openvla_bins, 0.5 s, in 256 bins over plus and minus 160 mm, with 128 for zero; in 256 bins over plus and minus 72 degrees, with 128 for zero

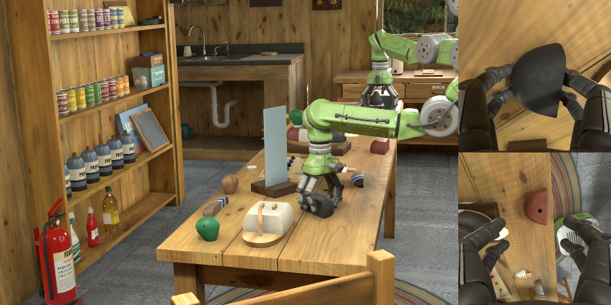R 574 -168 2343, 4 97 23, 91 6 -41, 79, tips 19 -48 147, 18 48 147, -18 47 147, -18 -48 147. L 255 145 1716, 4 97 23, -87 15 -47, 55, tips 19 35 146, 18 -36 146, -18 -36 147, -18 35 146. Base. Camera 1375, -4 -97 -23

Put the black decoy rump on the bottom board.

128 128 128 128 128 128 161 128 128 128 128 128 128 128 128 128 128 128 128 99 95 114 117 104 136 81 128 128 128 128 128 128 128 128 128 128 128 128 128 128 128
